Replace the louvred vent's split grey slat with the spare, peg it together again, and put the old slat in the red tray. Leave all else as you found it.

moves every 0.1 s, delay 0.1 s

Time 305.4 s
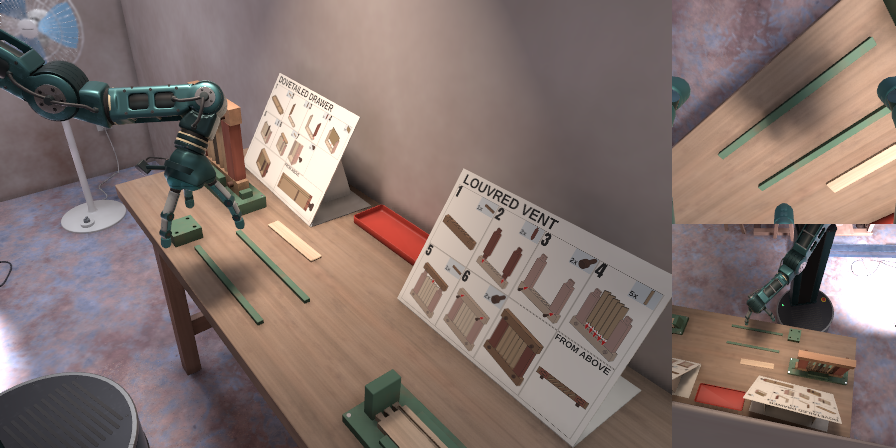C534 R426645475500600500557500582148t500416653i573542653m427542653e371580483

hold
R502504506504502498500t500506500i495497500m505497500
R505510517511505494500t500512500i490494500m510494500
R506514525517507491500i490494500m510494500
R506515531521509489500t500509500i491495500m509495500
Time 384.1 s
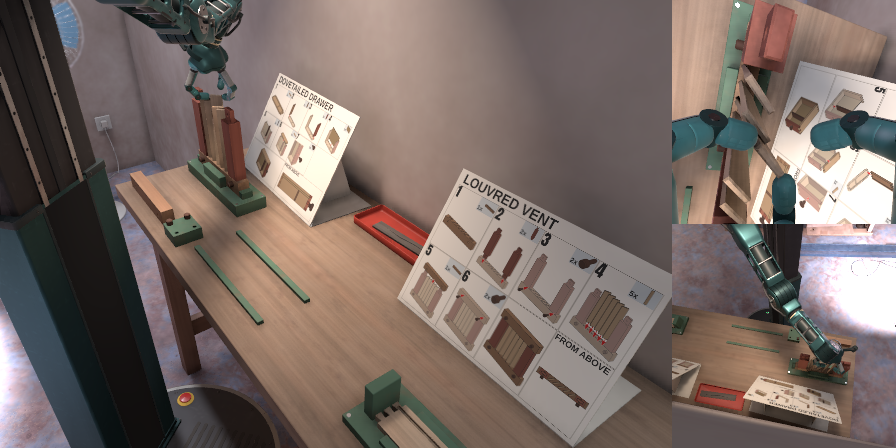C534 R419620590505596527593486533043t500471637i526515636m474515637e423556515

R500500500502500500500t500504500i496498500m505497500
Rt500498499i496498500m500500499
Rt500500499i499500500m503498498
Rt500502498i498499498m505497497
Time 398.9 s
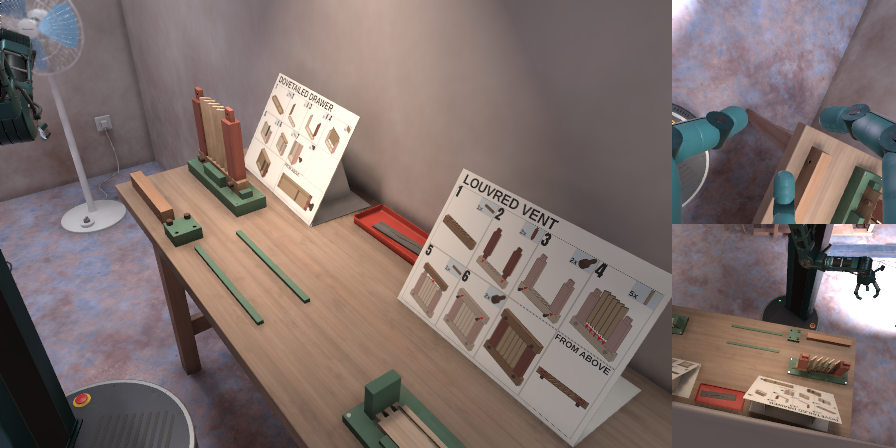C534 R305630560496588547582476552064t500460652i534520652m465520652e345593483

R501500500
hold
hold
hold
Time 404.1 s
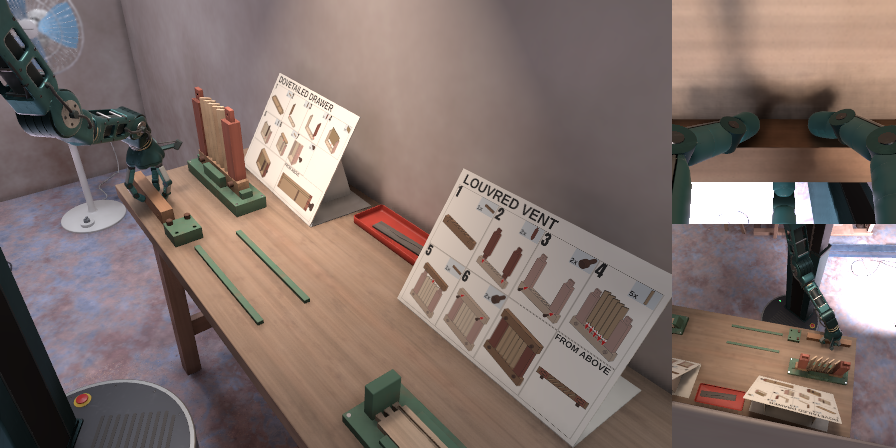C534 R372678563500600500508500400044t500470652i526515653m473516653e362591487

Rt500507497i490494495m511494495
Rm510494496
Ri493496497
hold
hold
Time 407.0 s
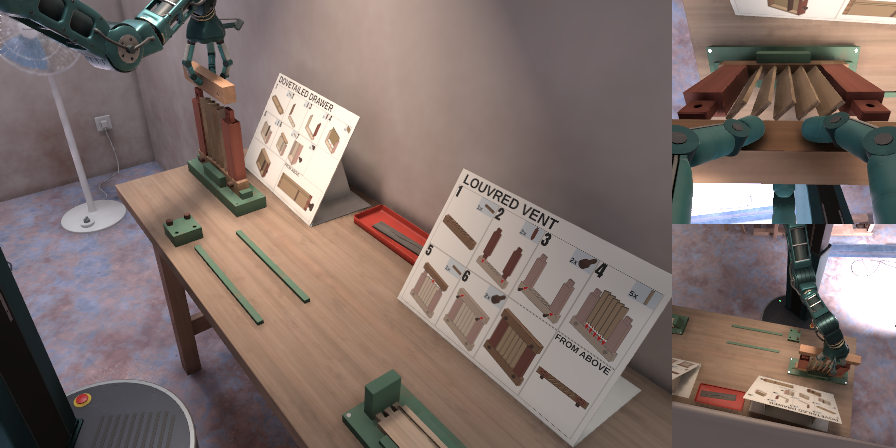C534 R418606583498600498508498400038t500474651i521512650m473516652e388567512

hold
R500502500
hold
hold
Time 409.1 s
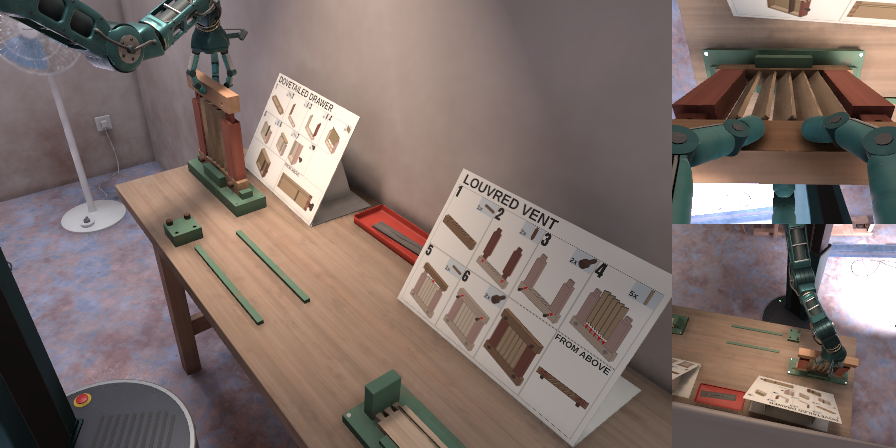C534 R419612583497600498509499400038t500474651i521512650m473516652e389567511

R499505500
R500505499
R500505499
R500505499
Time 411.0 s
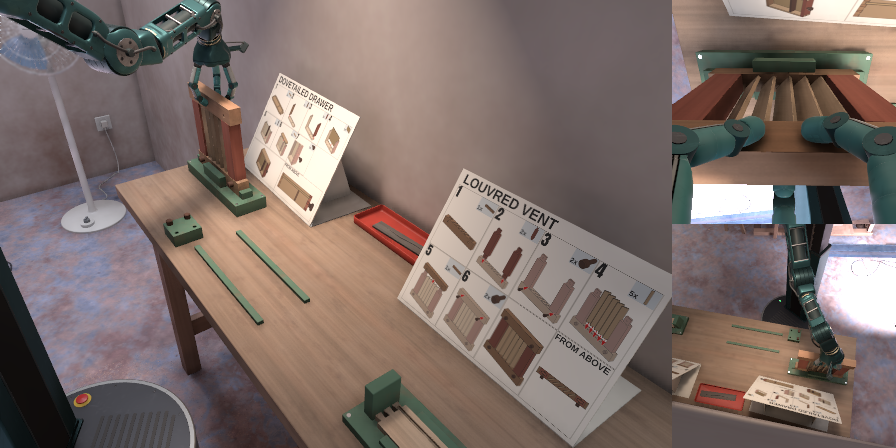C534 R419620583497600499509499400038t500474650i521512650m472516652e389569510

Rt500490502i510506503m496502501
Ri509505502m496503501
R500498500t500501501i500500501m501499501
R500486499t500509500i492495500m507496500
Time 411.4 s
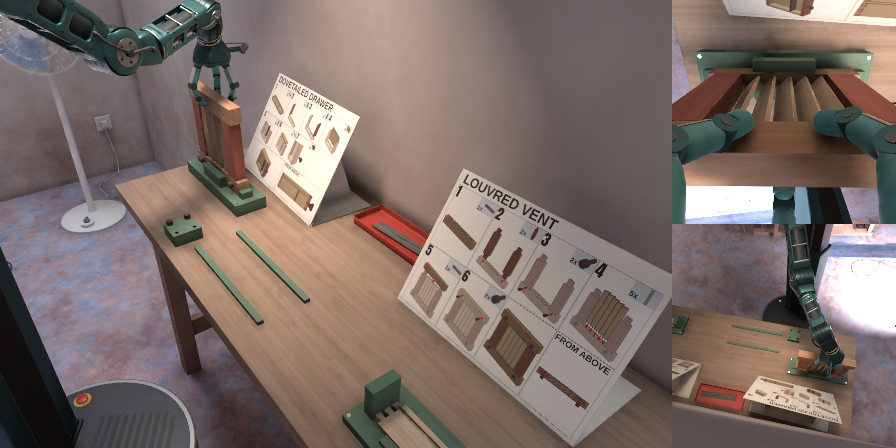C534 R419620584497600498509499400055t500464652i531518653m469518653e389569510

R500473498t500512500i489494500m511494500
R495469487503499499500t500506500i495497500m505497500
R489474473507499498500t500509496i488493494m514492494
R484486459508498497500t500524489i472484483m530483482
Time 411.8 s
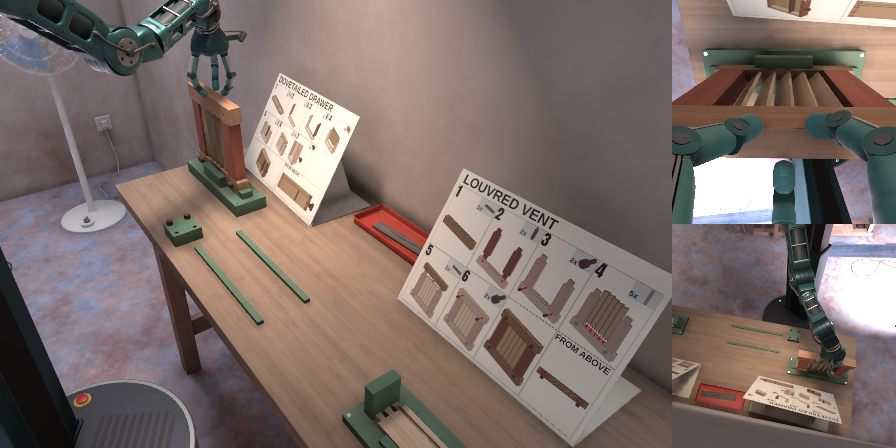C534 R419611582498600500509501400037t500474653i523513653m476514653e388570509

R483498451509496496500t500529484i465480476m535480475
R485515450509495497500t500496504i506503505m494503505
R490531455508496498500t500486508
R494543462506497499500
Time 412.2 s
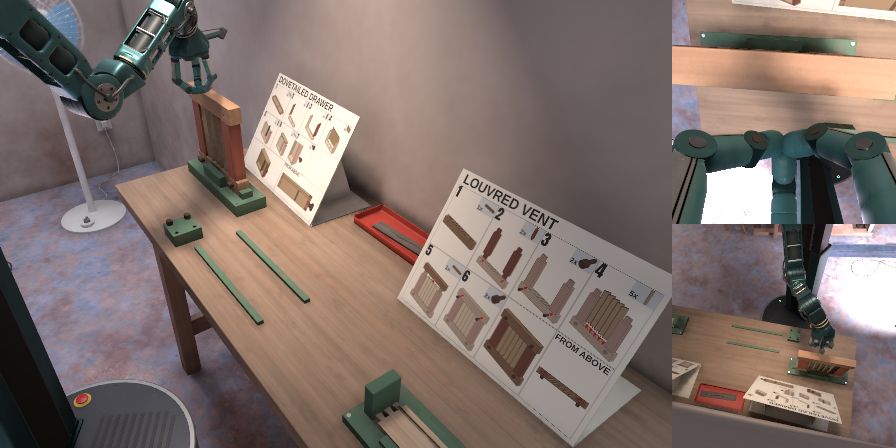C534 R412610564503599514514514402000t500491645i506504644m494503644e380586491

R495548467504498500500
R491547469502499500500
R485544468500501499500
R481541466497502499500
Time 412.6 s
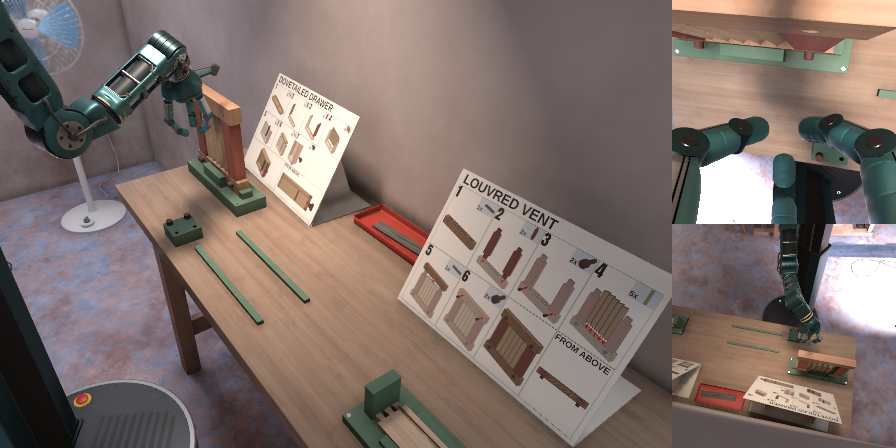C534 R409628549504598521517520404027t500478653i519511652m481511653e370595472

R479540466495503500500
R480541467493503501500
R482543469491503503500
R484542471490504504500
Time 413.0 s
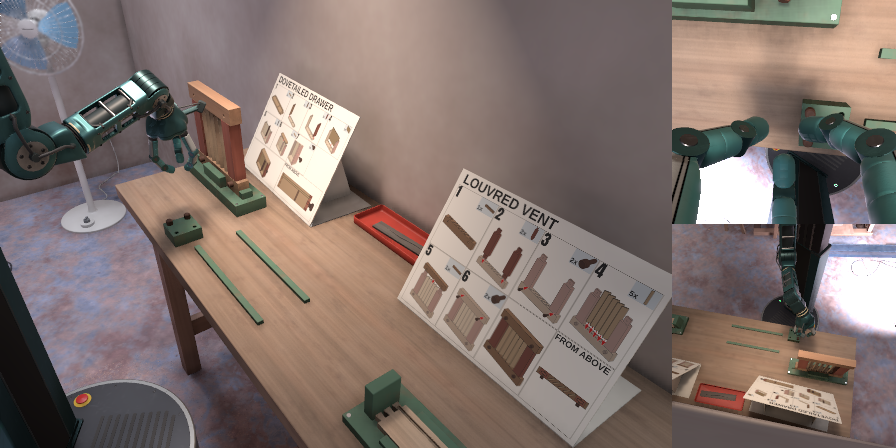C534 R401646535504599515514514402028t500478653i519511653m481511653e359598459

R485538472489504503500
R488533479492503502500
R493529489496501501500
R497521496
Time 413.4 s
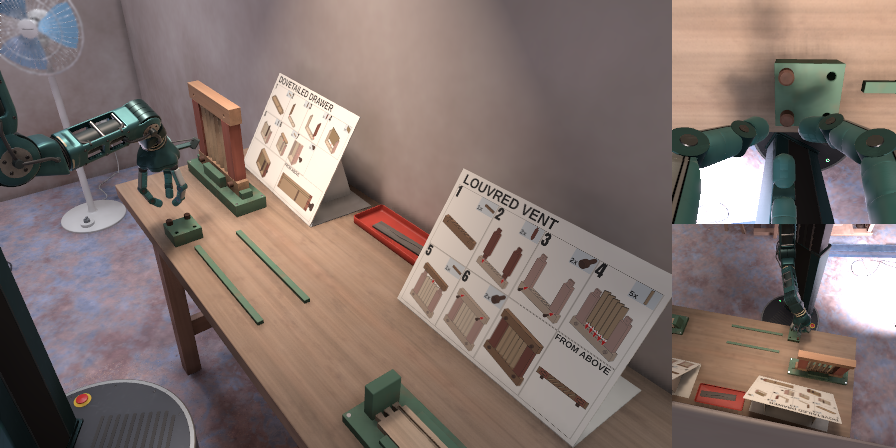C534 R395662524500600501508501400028t500478653i519511653m481511653e355598454

hold
hold
hold
R500500500
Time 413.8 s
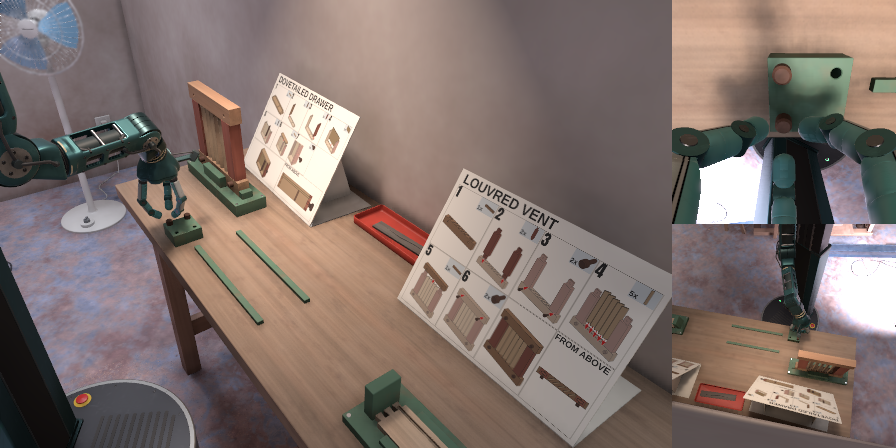C534 R394667523500600500508500400028t500478653i519511653m481511653e355598454

R500503500
R501509500
R501512500500501500500
R500512500
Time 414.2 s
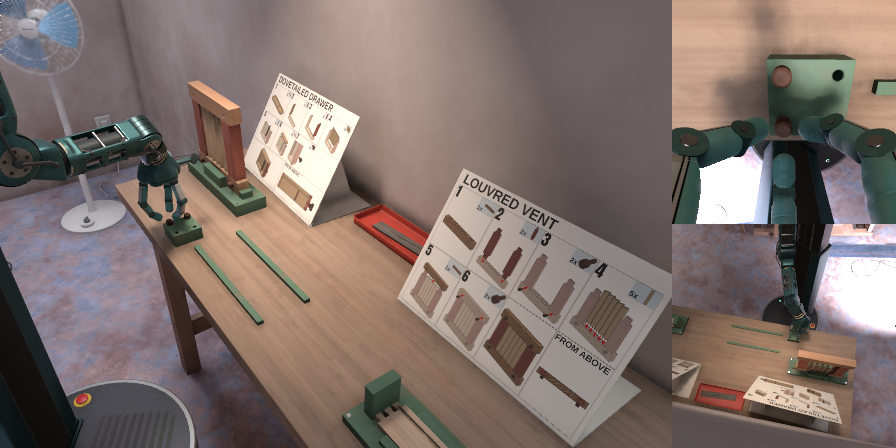C534 R394670523500600500508500400028t500478653i519511653m481511653e355598454

R500509501
R500507500
R500505500
hold
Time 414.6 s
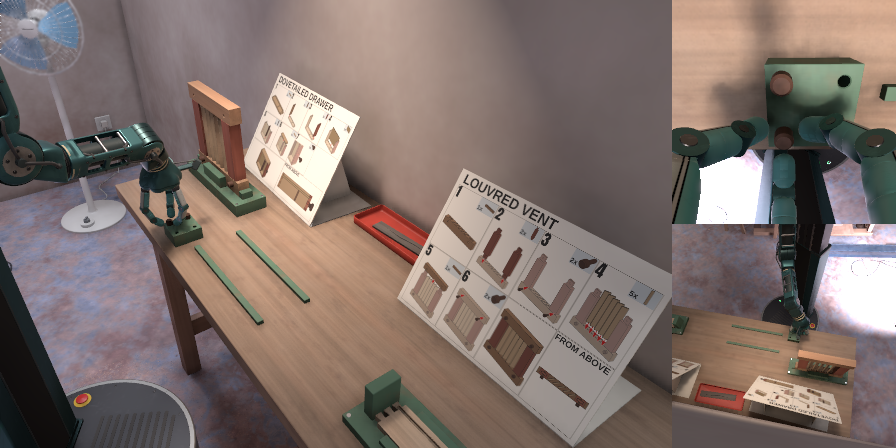C534 R394673523500600500508500400028t500478653i519511653m481511653e356598455

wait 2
Rt500506500i496497500m505497500
hold
Ri495497500
Rt500506500i495497500m505497500
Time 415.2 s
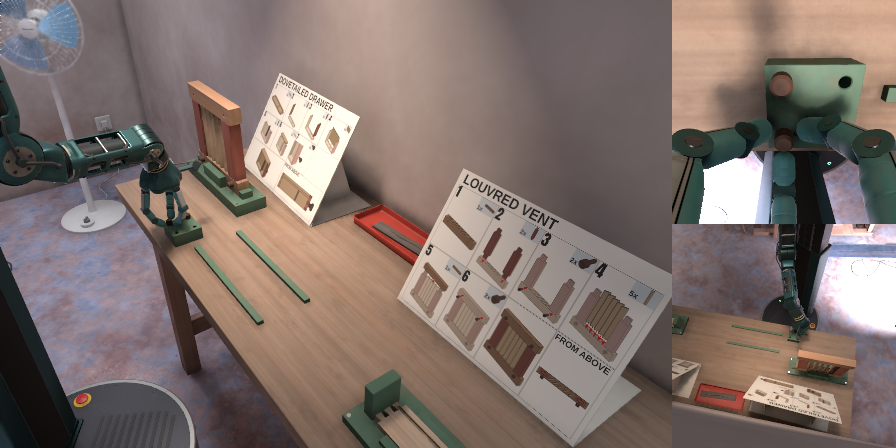C534 R394674523500600500508500400021t500482653i517510653m484509653e356598455

Rt500505500i495497500m505497500
Rt500505500i495497500m505497500
Rt500506497i493496496m508495495
Rt500518490i479488485m523487484
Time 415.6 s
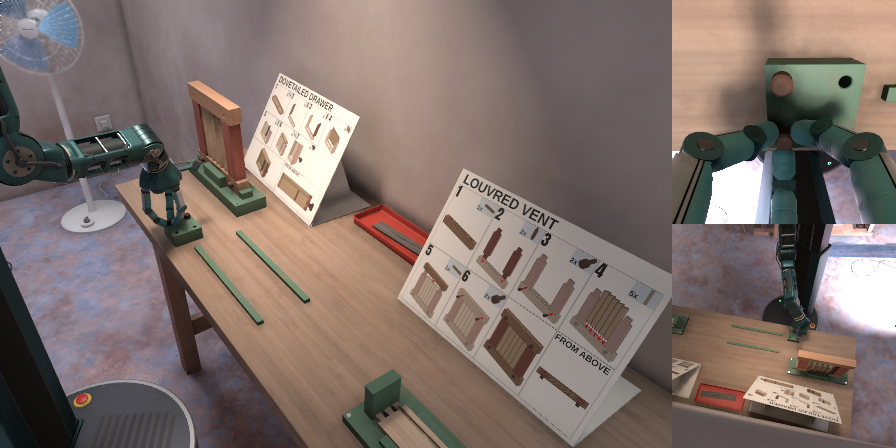C534 R394674523500600500508500400013t500486653i513508653m487508654e356598455

Rt500528481i467481471m534480470
Rt500530479i464480468m536479467
Rt500524484i470483476m531482474
Rt500520487i474485481m527484479
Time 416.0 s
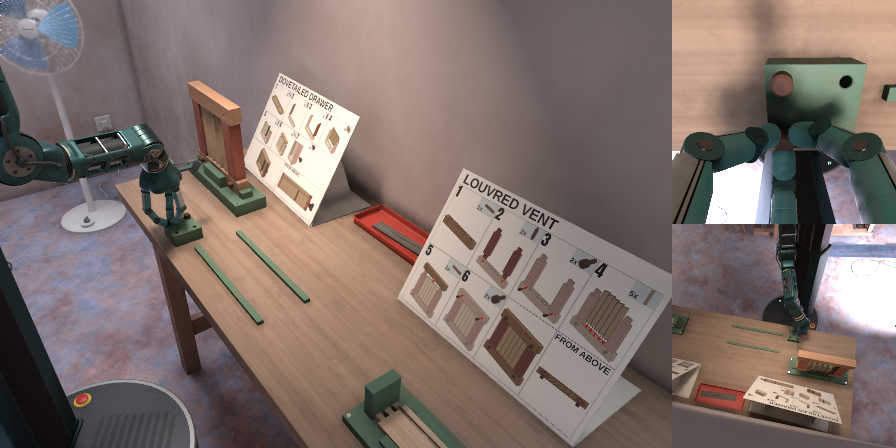C534 R394674523500600500508500400009t500488652i511507652m488507652e356598455

Rt500520488
hold
hold
R500491500
R500482500
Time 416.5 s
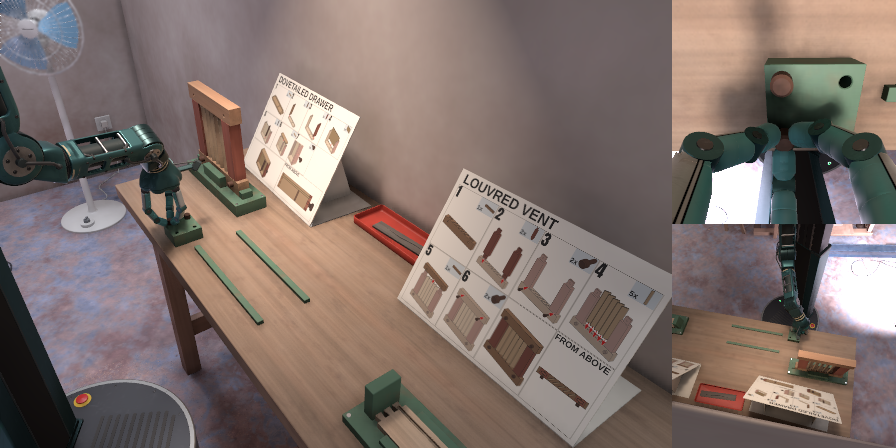C534 R394674523500600500508500400009t500488652i511507652m488507652e356598455

R500473503500498498500
R500470508499495494500
R500474515499492490500t500522487i473485479m529483477
R500481520499491487500t500521487i473485480m528484478
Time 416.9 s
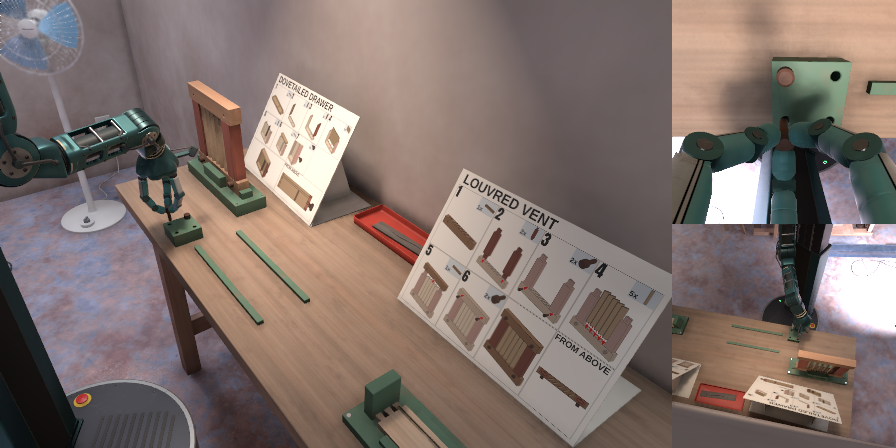C534 R394664524504600500511499401009t500488652i511507652m488507652e355598454

R500486523500490485500t500520488i474486481m527484479
R498488524500489484500
R497489524500489484500
R497488523500489485500
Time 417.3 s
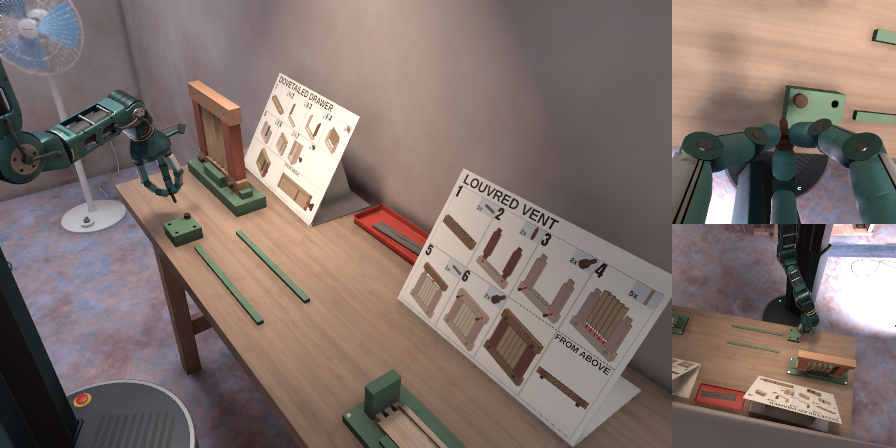C534 R394657533525597501524494403009t500488652i511507652m488507652e356598456

R498489523500490485500
R497489522500490484500
R496489522500490484500
R496488522500489484500
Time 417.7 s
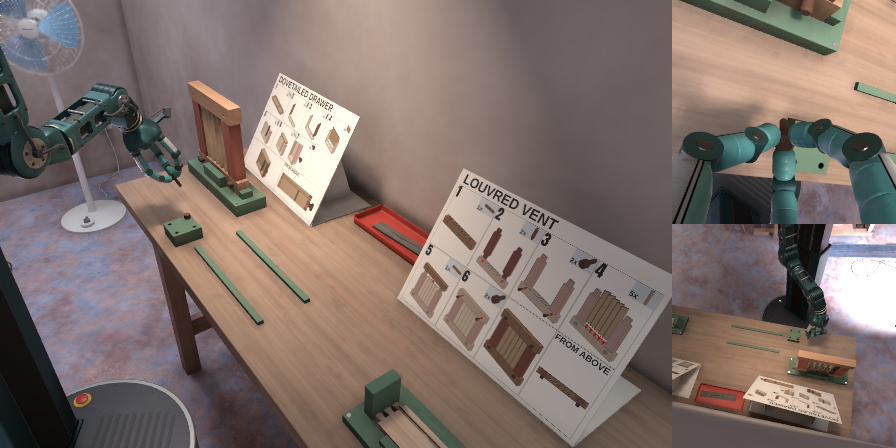C534 R394652543546589505537487408009t500488652i511507652m488507652e357598460

R496489521500490484500
R496489521500490484500
R496488521500490484500
R495487521500490484500
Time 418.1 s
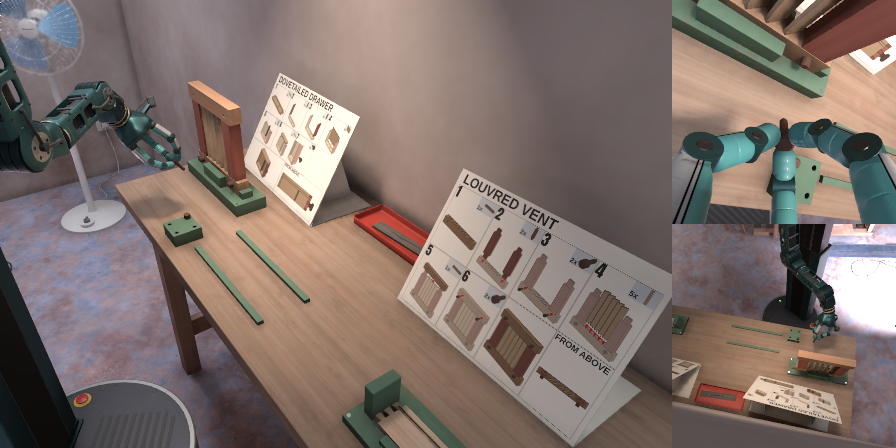C534 R393647552564576513546477414009t500488652i511507652m488507652e357598464

R494487521500490484500
R494487521500490484500
R494487520500490484500
R494487521500490484500
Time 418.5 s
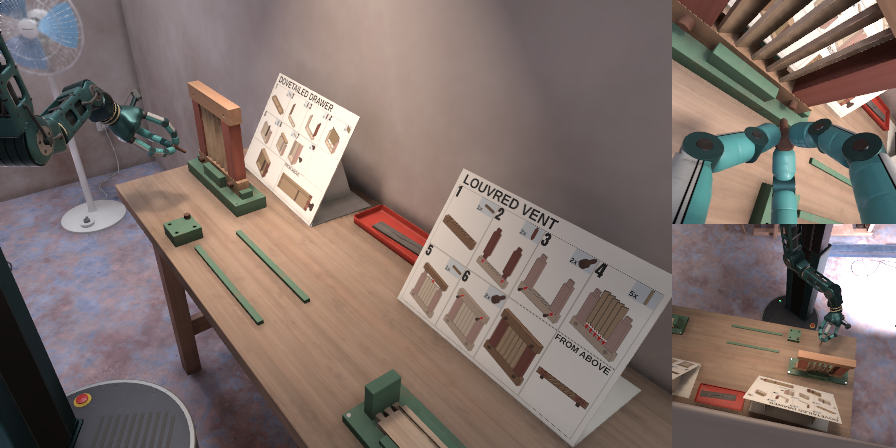C534 R391641562577559523551465421009t500488652i511507652m488507652e355597468

R494488520500490484500
R494487521500490484500
R494487520500491484500
R493487520500491484500
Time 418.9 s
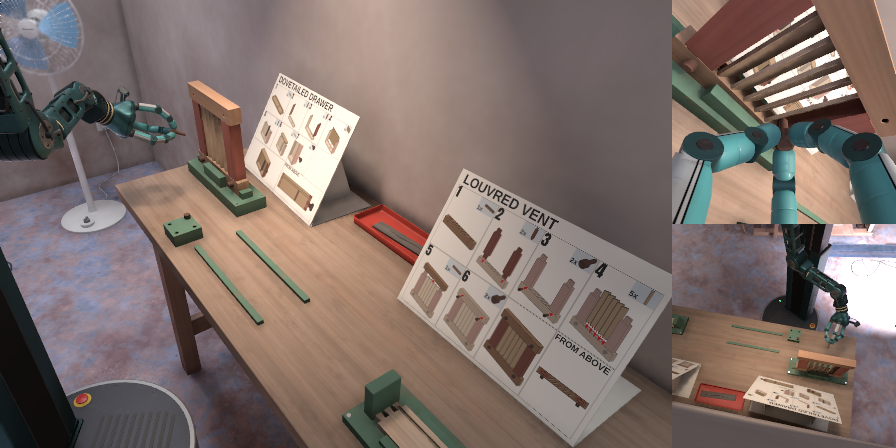C534 R389635571585540535552452429009t500488652i511507652m488507652e354596473

R494487519499491483500
R494486519499491483500
R494486520500491484500
R495487520500491484500
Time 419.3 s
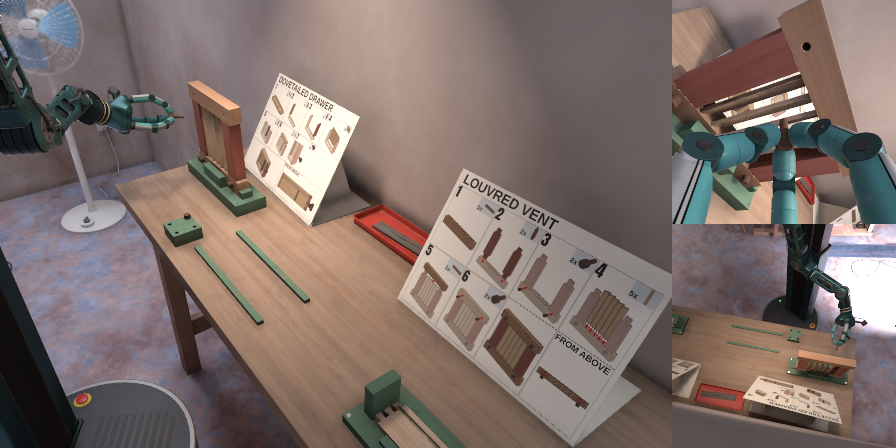C534 R386629579587519546547439436009t500488652i511507652m488507652e353595477

R500488521500491486500
R506491521499493489500
R512495518500496493500
R513498513
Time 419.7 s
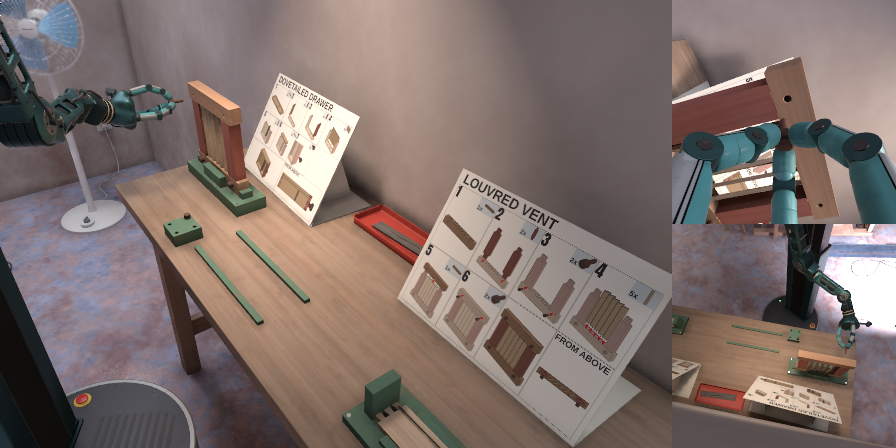C534 R386623588583502556541430441009t500488652i511507652m488507652e353594482

R509500506
hold
hold
hold
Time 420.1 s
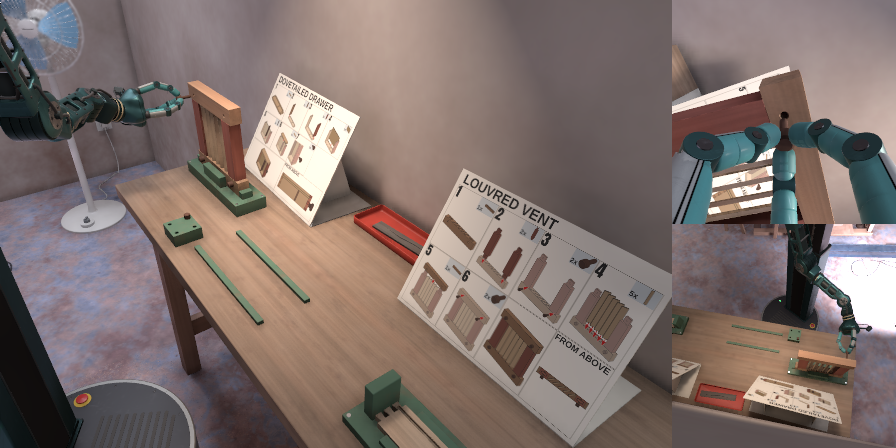C534 R390623592582500557540429442009t500488652i511507652m488507652e354592485

R501499501
R503499503
R504499504
R504500504
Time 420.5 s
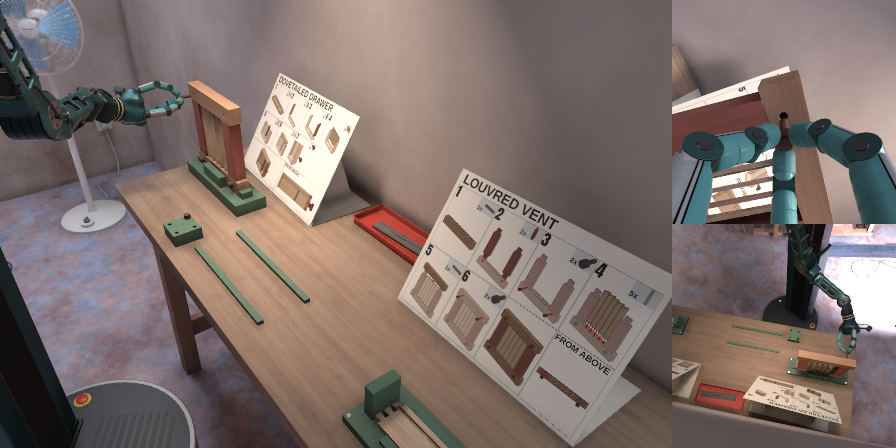C534 R390623592582500557540429442009t500488652i511507652m488507652e354592486

R505500503
R505500503499500501500
R505499503i474486481m528484478
R505499503499500502500i474486481
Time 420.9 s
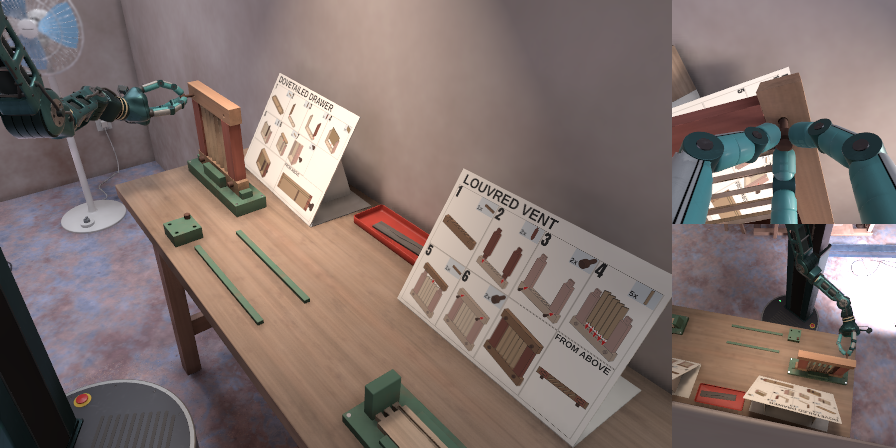C534 R392623594582500557540429442009t500488652i511507652m488507652e354592487

R505499503498500502500i474486481
R505499504498500502500i474486481
R505499504i474486481
R505500504i474486481
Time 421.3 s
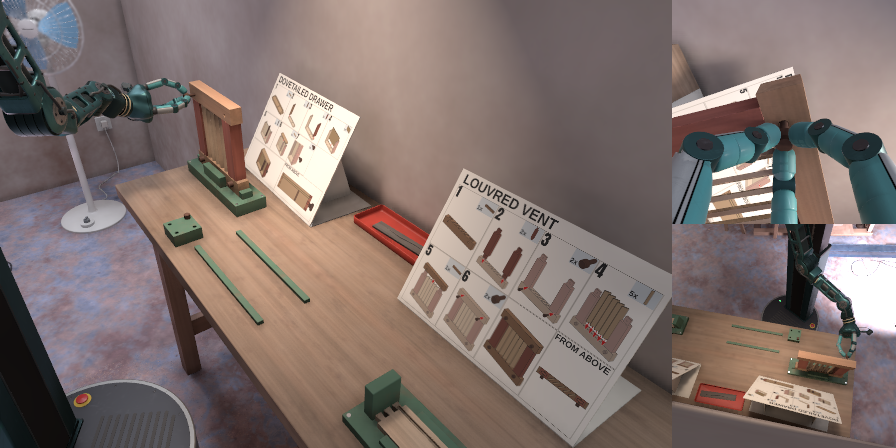C534 R394622595582504557542429444009t500488652i511507652m489507652e355591489

R505500503i474486481
R506500504t500521487i472486479m529483476
R507500504t500524485i469484476m532481473
R507501505t500527483i466482472m535480469
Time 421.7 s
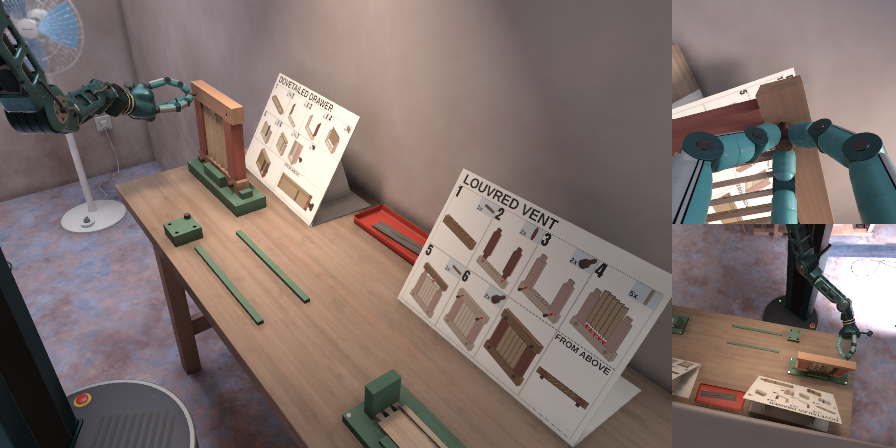C534 R396622596582504557543429444009t500488652i511507652m489507652e356591490

R507501505t500528481i465481470m536479467
R507500505i465481470
R508500505i465481470
R509500506i465481470
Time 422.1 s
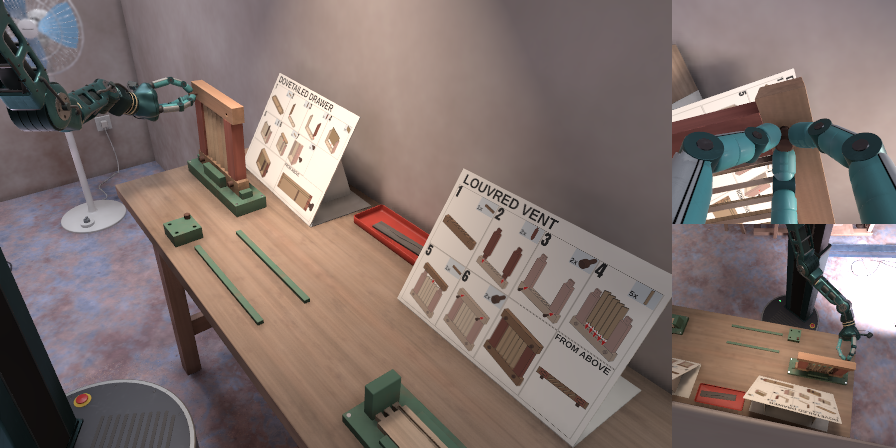C534 R397622598582504557542429444009t500488651i511507651m489506652e356590491

R510500507i465481470
R511500507i465481470
R510500507i465481470
Ri465481470
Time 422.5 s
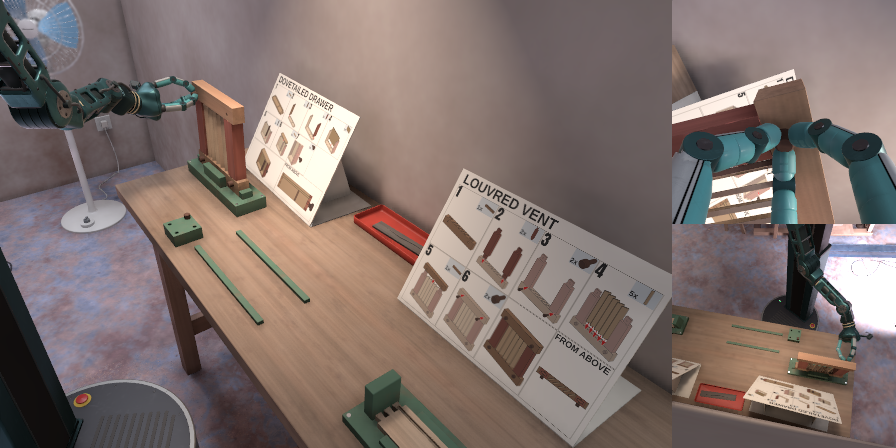C534 R399622599582504557542429444008t500488651i511507651m489506652e357589493

Rt500528481m535480469
hold
hold
R501500500502500498500
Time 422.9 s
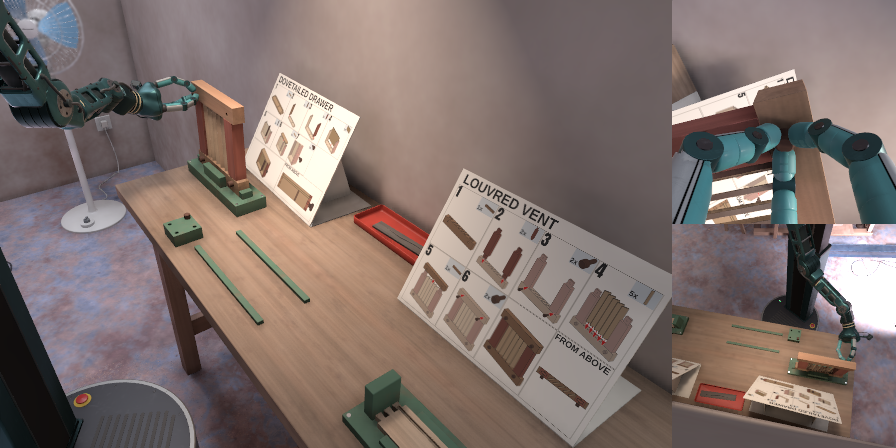C534 R399622599582504557543429444008t500488651i511507651m489506652e357589493

R496501496504500497500
R494502495
R494501494501500499500t500524485i471483477m530483476
R494500494t500520488i474485481m526485480
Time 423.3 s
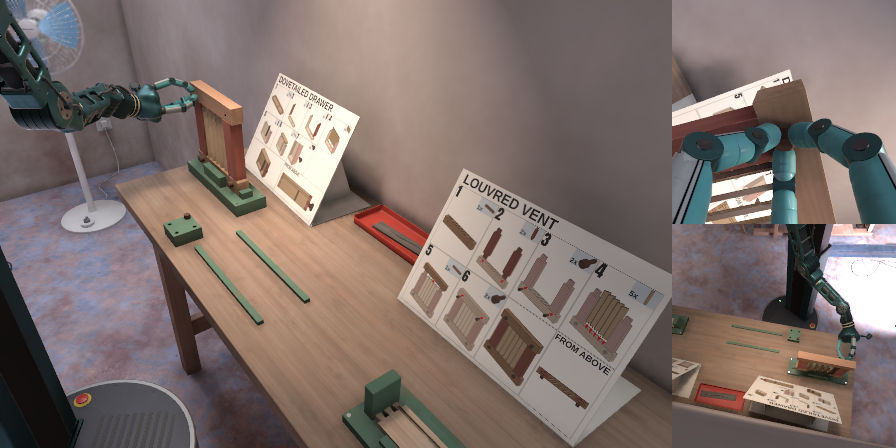C534 R398623598582500557541430442008t500488651i511507651m489506652e356590492

R495499496
R499499500t500521488
R504500503
R505500503
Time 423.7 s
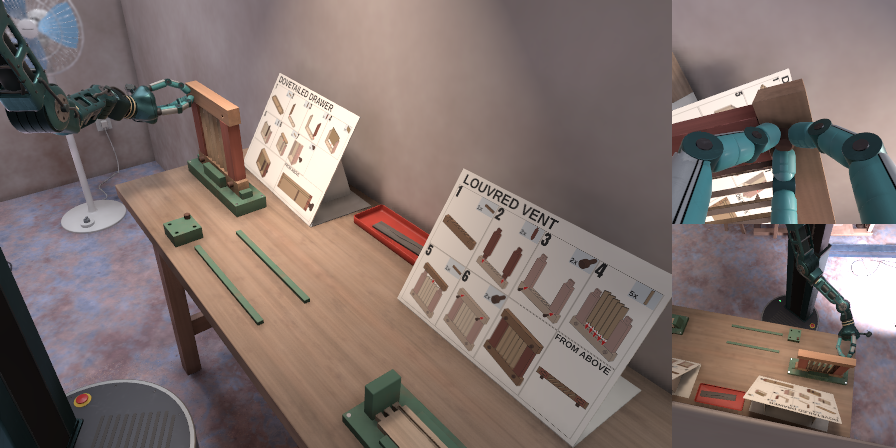C534 R396623597582500557540430442009t500488652i511507652m489507652e356590490

R504500502
hold
hold
hold
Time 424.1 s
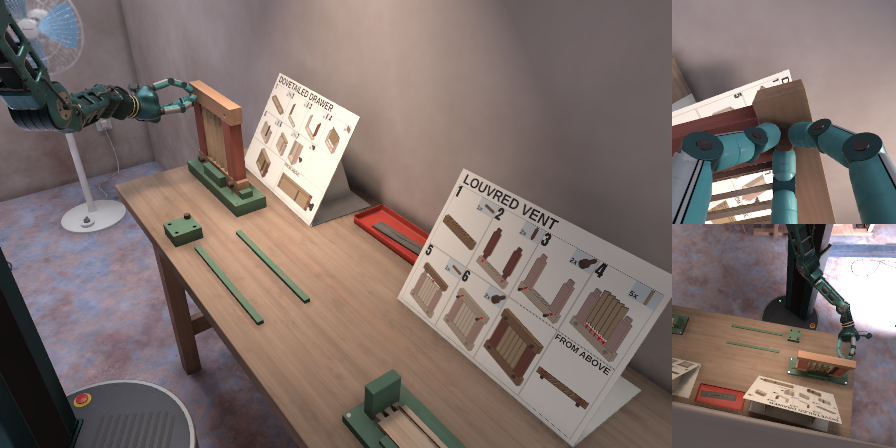C534 R398623598582500557540430442009t500488652i511507652m489507652e356590492

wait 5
R501500500t500511494i486492492m514491491
Rt500499500i499500500m501500500
Ri501500500m499500500
Rt500499500i501501500m499501500
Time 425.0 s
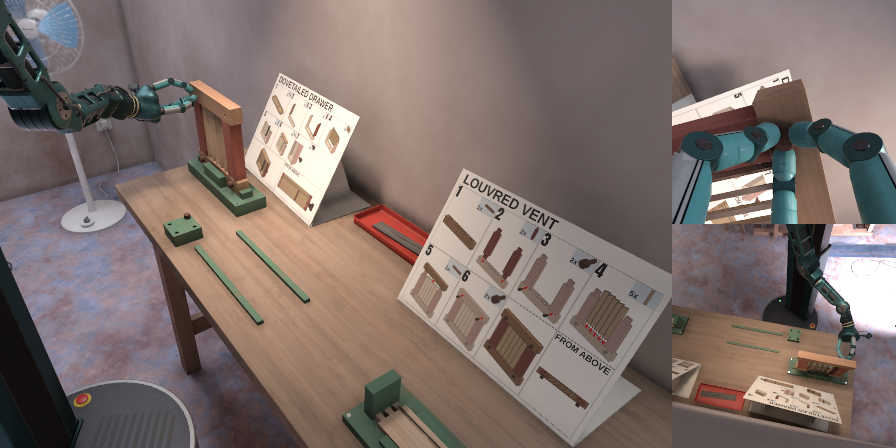C534 R398623598582500557540430442012t500486652i513507652m488507652e356590492

Rt500499499i501501499m499501499
Rt500498499i502501499m498501499
Rt500494500i505503500m494503500
Rt500493501m493504501
Rt500493501i503502501m493504501
Rt500495501m498501501
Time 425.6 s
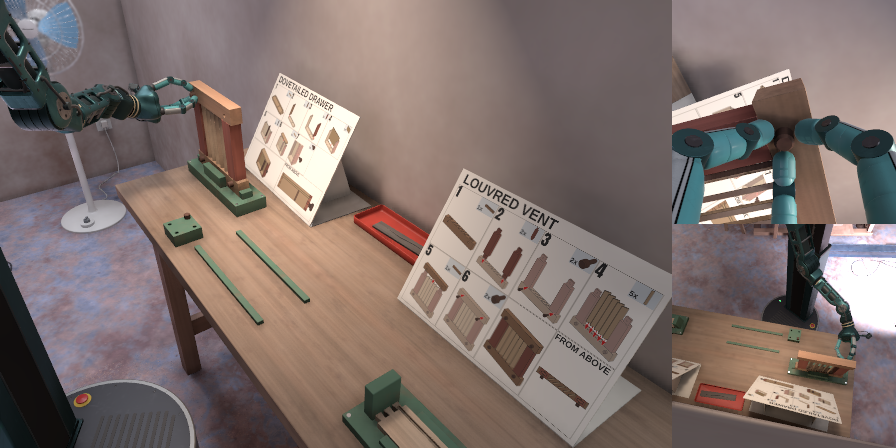C534 R398623598582500557540430442023t500481652i517510652m483510652e356590492

R494500496t500496500i501501500m499500500
R483500487
R480507477497502505500t500501500
R488517469493505513500
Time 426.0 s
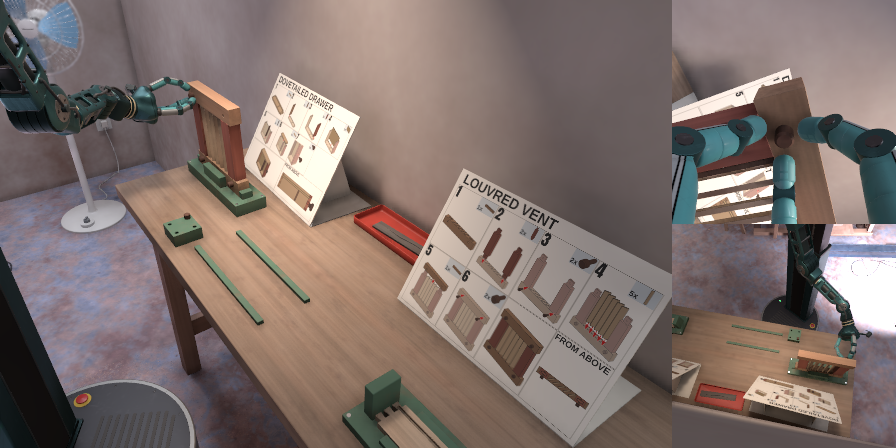C534 R395623595582500557540430442029t500475652i519511652m480511652e355591489

R498524466490507520500
R505527468488507523500t500501500
R509526469487506524500t500501500
R510524469486506524500
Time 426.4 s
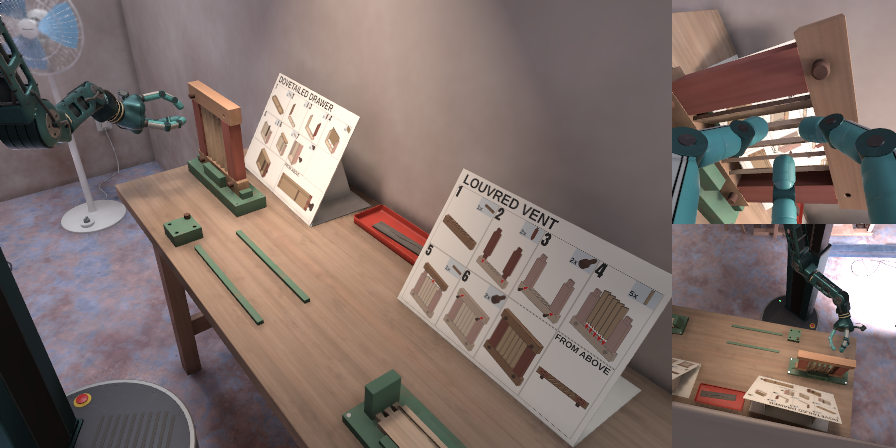C534 R393632582583528548553434447029t500477652i519511652m480511652e355594479

R510522468486505525500
R510521466487505525500
R511520465487504525500
R511520464488503525500
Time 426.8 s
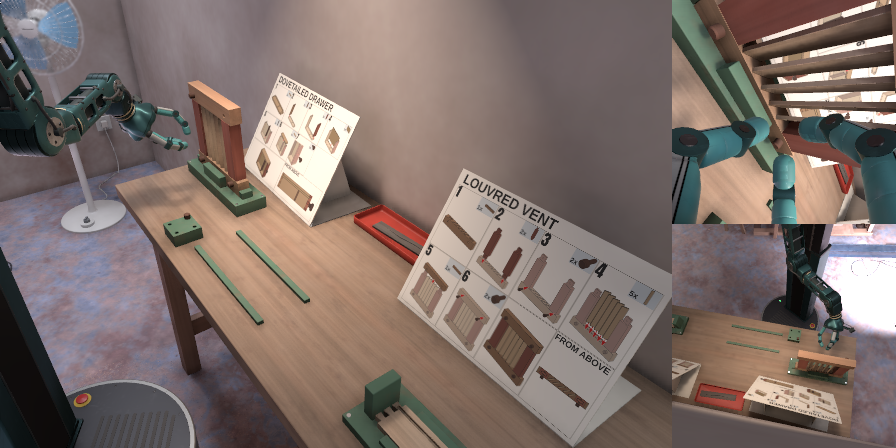C534 R396643568569564534571447454028t500478652i519511652m480511652e359596475

R511519463488503525500
R511519461488503525500
R511517460488503526500
R511517457488503526500
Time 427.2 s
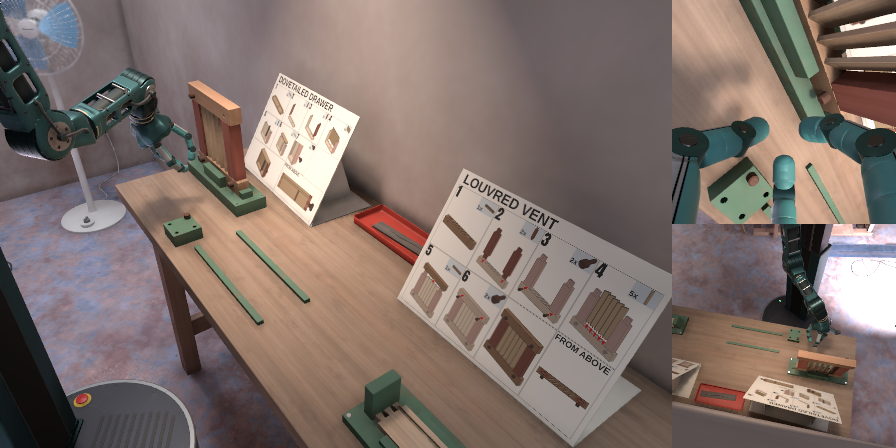C534 R400652552542589519585468458028t500478652i519511652m480511652e364596473

R511517458489503525500
R509519460490502523500
R506520470493502517500
R503522484496501509500
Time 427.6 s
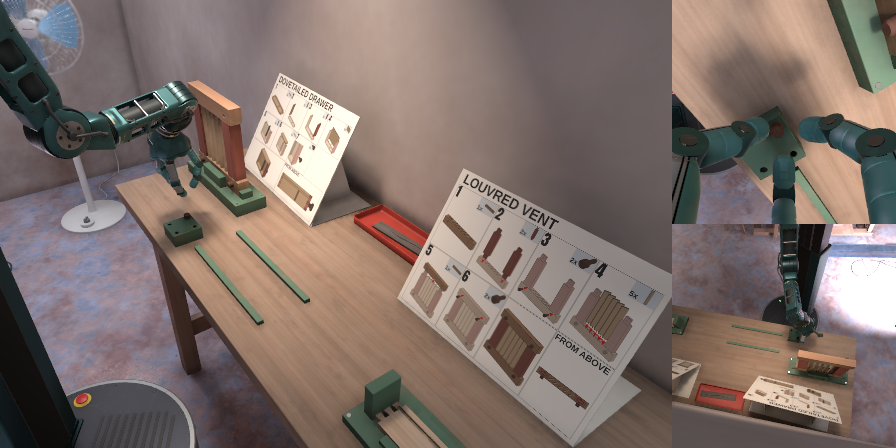C534 R403660534508600504591494458028t500478652i519511652m480511652e372594474

R501519495
hold
hold
hold
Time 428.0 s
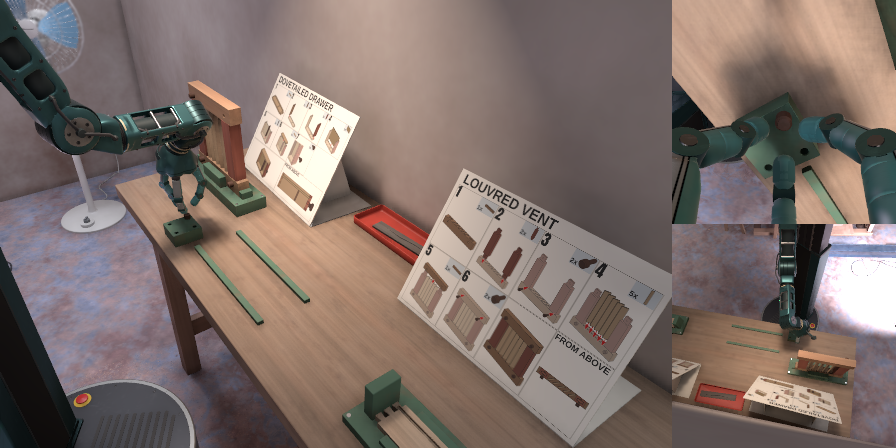C534 R403667529500600500591500458028t500478652i519511652m480511652e375593475

R500500500
R500504500
R500511500499501500500
R500514500
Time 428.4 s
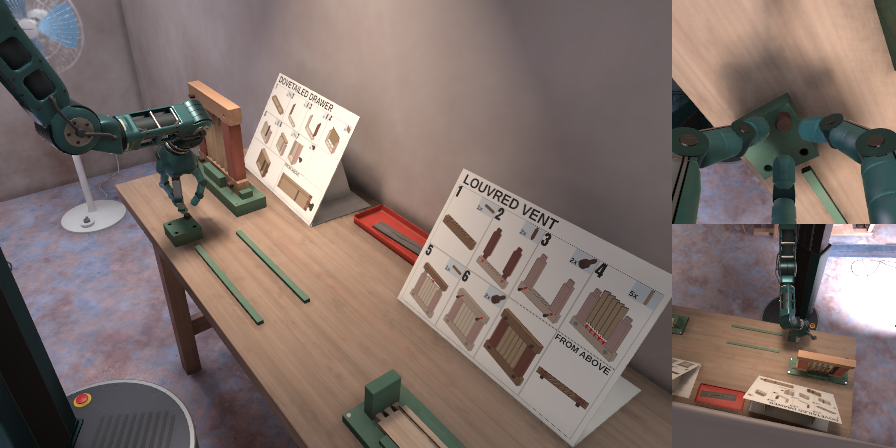C534 R403667529500600500591500458028t500478652i519511652m480511652e375593475

R500513500
R499510499
R500508499
R500505500
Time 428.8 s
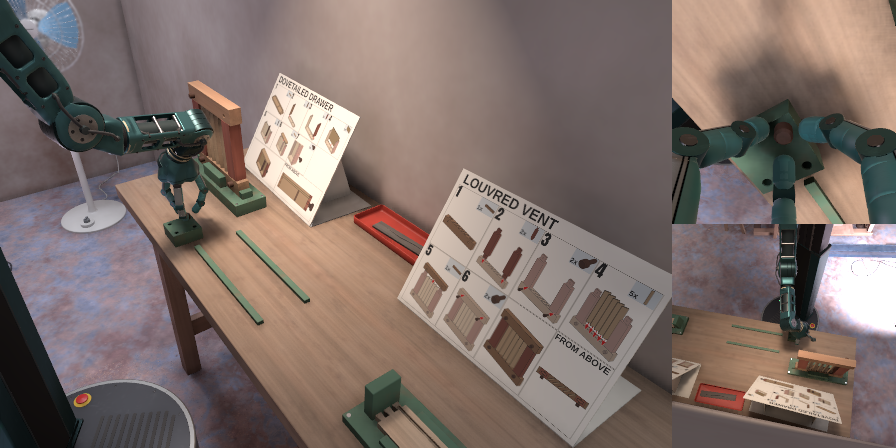C534 R403673529500600499590500457028t500478652i519511652m480511652e376593477

hold
hold
R500500500t500503500i498499500m502499500
Rt500505500i496498500m504498500
hold
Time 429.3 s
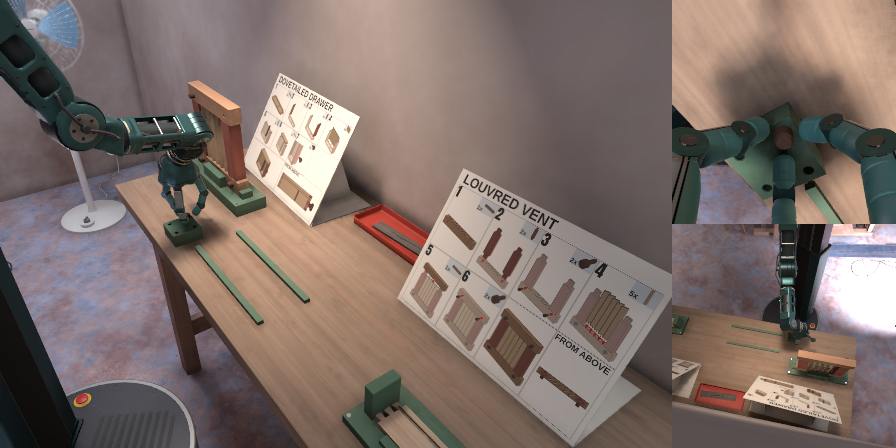C534 R403674529500600499590500457027t500478652i519511652m481511652e377592477

Rt500505500i496498500m504498500
Rt500505500i496498500m504498500
Rt500505500i496498500m504498500
Rt500505500i496498500m504498500
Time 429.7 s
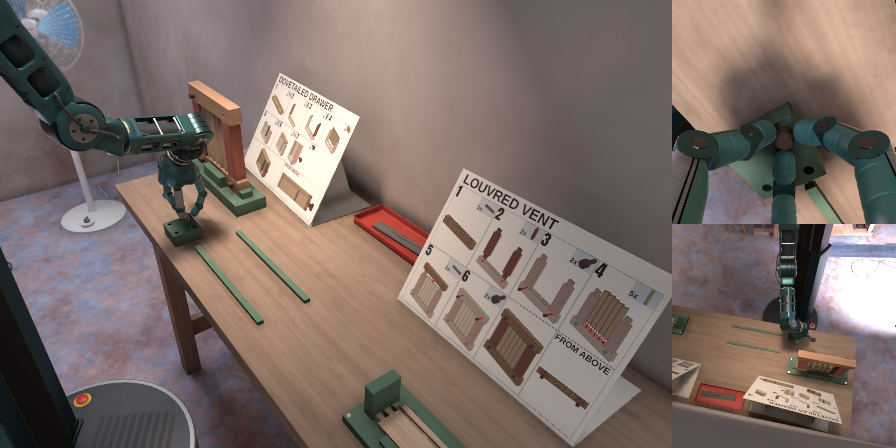C534 R403674529500600499590500457016t500485652i515508652m485509652e377592477

Rt500499500i499500500m504497500
Rt500506497i492495496m508496496
Rt500518489i478487485m521488485
Rt500523486i472484479m526485479
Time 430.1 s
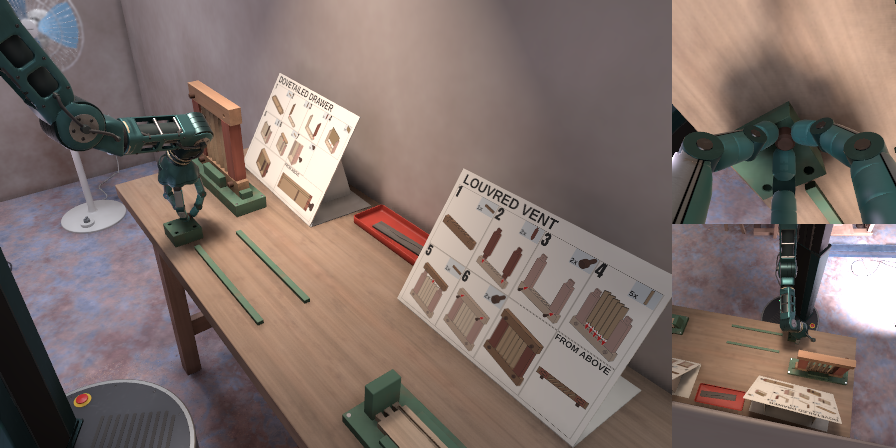C534 R403674529500600499590500457012t500486653i513508653m488507653e377592477

Rm525485481
Rt500521488i474485481
hold
hold
R500492500
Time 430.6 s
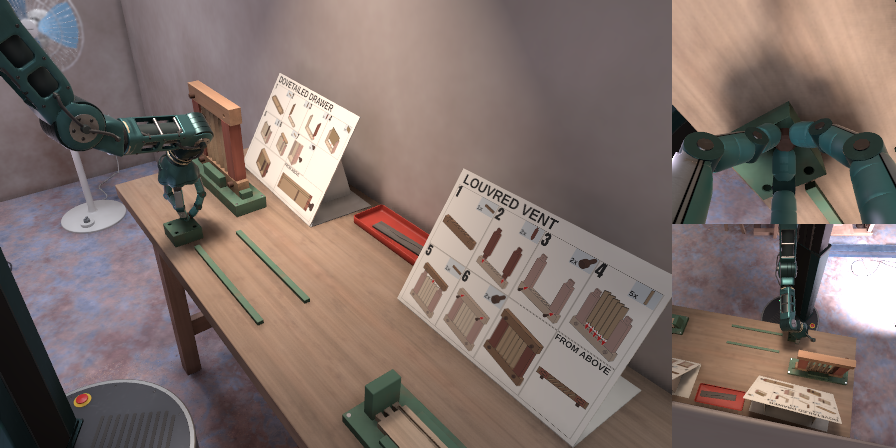C534 R403674529500600499590500457009t500488652i512507652m489506651e377592477

R500483500500500499500
R501474502501499497500
R501471504502498494500t500522487i473484479m526485480
R502475507504497489500t500525484i470482475m529483476
